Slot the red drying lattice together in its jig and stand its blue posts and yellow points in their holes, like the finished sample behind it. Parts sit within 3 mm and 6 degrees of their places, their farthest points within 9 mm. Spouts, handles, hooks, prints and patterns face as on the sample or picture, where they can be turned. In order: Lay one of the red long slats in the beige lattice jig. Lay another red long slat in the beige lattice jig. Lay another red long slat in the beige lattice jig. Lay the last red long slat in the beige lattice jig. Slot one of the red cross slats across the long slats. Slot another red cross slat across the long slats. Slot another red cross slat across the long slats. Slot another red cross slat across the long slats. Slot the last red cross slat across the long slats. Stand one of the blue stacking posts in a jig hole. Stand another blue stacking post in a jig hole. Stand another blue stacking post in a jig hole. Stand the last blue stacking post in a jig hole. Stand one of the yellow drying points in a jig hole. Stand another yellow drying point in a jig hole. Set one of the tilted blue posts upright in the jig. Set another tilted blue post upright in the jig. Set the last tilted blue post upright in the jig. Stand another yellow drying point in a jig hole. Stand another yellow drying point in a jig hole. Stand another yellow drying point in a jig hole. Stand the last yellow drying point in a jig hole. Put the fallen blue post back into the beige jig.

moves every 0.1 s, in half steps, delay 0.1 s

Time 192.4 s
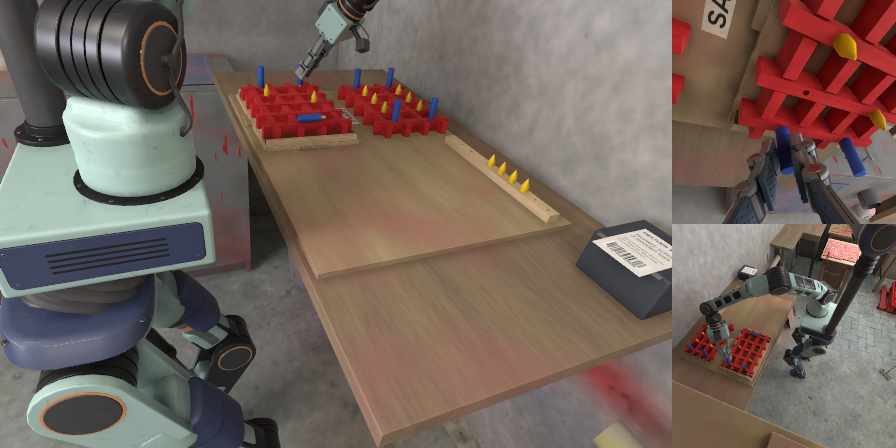C536 R489577519450582529450500414015e470484440

hold
hold
R501504502499502498515
hold
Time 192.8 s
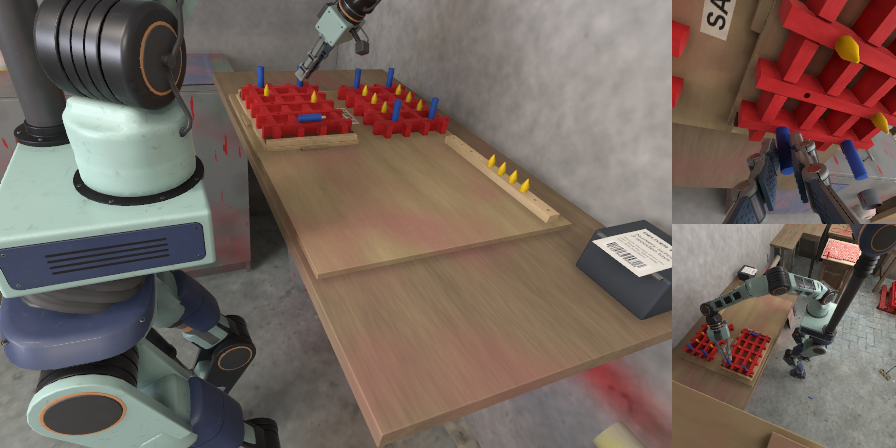C536 R489578519450582530449501414015e470484440

hold
hold
hold
R500500500e519492489
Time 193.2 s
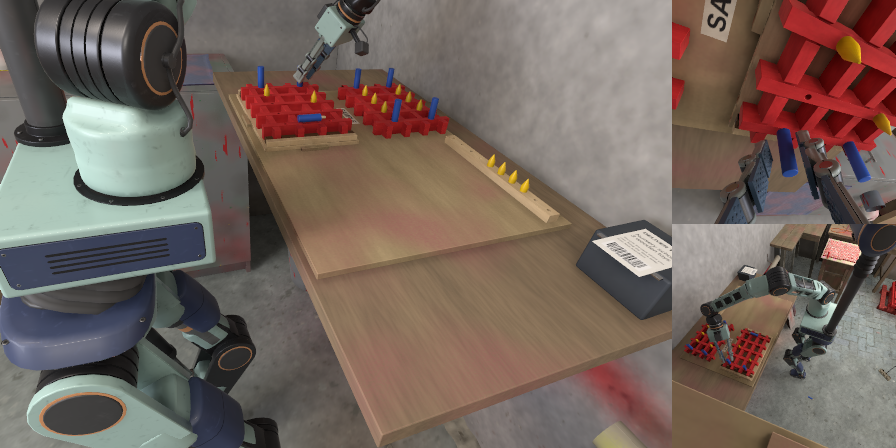C536 R489578519451582530449501414030e469484440

Re539488479
Re542488477
Re553486470
Re568484461
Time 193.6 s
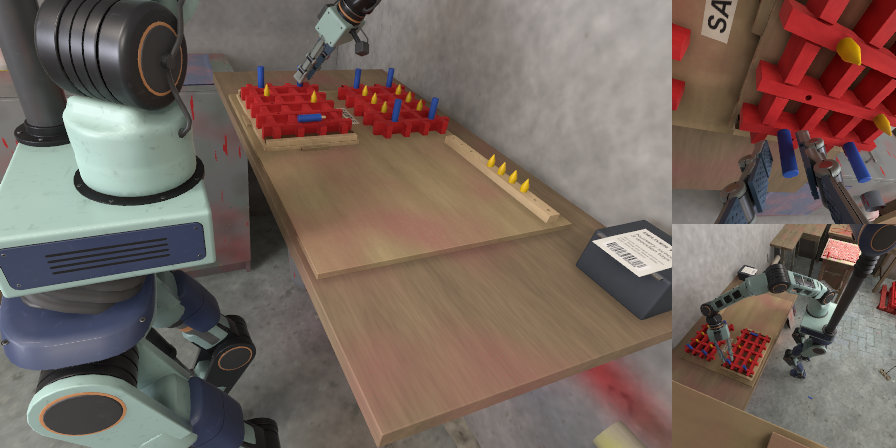C536 R489579519451582529449500414030e472483438

R506496499e553492470
Re550498474
R503498501500500500500e546498475
R505492496e542498475
